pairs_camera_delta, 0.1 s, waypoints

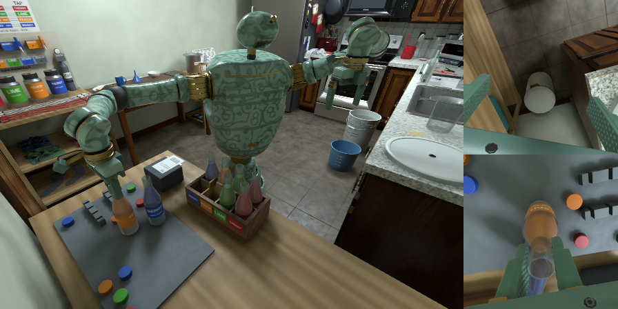R -336 108 624, 0 83 56, -78 -34 52, 25. L 385 -176 749, 0 83 55, 94 -19 28, 110. Base. Camera 615, 0 -83 -55

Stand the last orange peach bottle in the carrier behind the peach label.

R: position x=+70 y=-24 z=-48 rotation rx=-0.1 ry=+0.0 rz=+0.1 grip=-25 | L: position x=+1 y=+0 z=+0 rotation rx=-0.1 ry=+0.0 rz=+0.0 | base forward=+0 left=+0 turn_left=+0.0
